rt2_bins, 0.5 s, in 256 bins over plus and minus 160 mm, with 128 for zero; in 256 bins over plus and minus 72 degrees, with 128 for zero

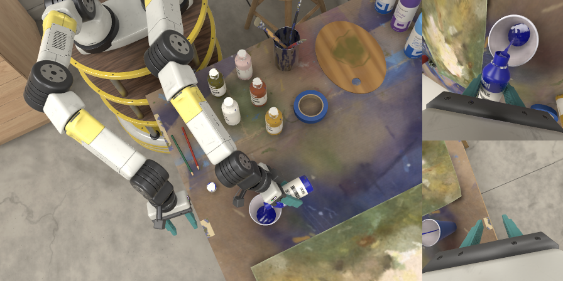R 831 -116 164, 34 2 -94, -14 -99 -7, 52. L 878 205 151, 30 48 -82, -94 0 -35, 53. Camera 1140 37 1517, -36 2 -93, 40 91 -14

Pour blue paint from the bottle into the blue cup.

0 128 128 128 128 128 128 134 128 127 121 100 126 128 143
